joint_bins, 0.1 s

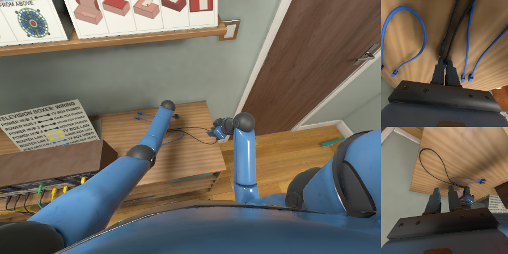R joints 7 -5 131 22 -102 -38, 451 -178 183, 40 32 -86, -64 77 -1, 22. L joints -21 37 43 -20 -92 121, 585 104 23, -6 39 -92, -99 -15 0, 10. Torso joints 702. Base. Camera 98 -12 833, 52 -9 -85, -17 -99 0

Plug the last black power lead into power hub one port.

127 130 125 129 128 126 59 129 119 152 126 118 116 1 128 128 128 128
